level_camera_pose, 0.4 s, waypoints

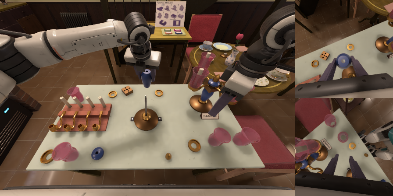R 254 325 223, 0 100 0, -71 0 -71, 45. L -2 341 420, 10 93 37, 97 0 -26, 57. Base. Head 0 50. Camera 552, 0 77 64, 100 0 0
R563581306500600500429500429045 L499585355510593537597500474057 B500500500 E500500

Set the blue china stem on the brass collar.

L499564331510593536597500474051
